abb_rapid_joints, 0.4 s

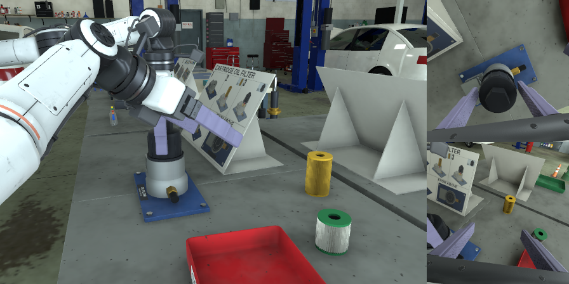R joints 59 67 -47 129 -129 68 46, 549 -246 197, 80 17 -58, 21 -98 0, 109. L joints 95 -7 -81 50 -92 99 -150, 529 -57 130, 1 1 -100, -47 -88 -1, 92. Torso joints 347. Camera 265 -755 361, 47 83 -30, 87 -49 -1
T_ROB_R: MoveAbsJ [59.2,67.0,-47.4,129.0,-129.1,68.4,46.4], vmax, fine, tool0;
T_ROB_R: g_MoveTo 108.7;
T_ROB_L: MoveAbsJ [94.8,-7.4,-81.2,50.4,-92.0,99.5,-150.2], vmax, fine, tool0;
T_ROB_L: g_MoveTo 92.4;
Set_torso [346.9];

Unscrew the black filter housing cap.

T_ROB_L: MoveAbsJ [93.7,-7.0,-81.8,51.2,-92.5,98.4,-149.9], vmax, fine, tool0;
T_ROB_L: g_MoveTo 52.4;
